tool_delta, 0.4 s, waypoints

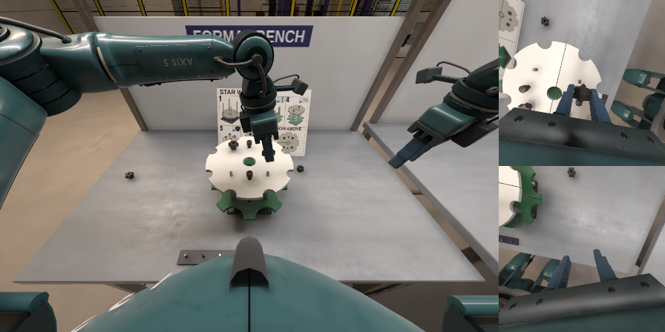R 331 237 262, -6 99 12, 91 0 42, 43. L 47 266 316, 21 98 1, 6 -1 -100, 28. Base. Head 0 45. Camera 544, 0 71 71, 100 0 0

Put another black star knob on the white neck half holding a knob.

R500500500 L510397509500500506472 B500500500 E500499
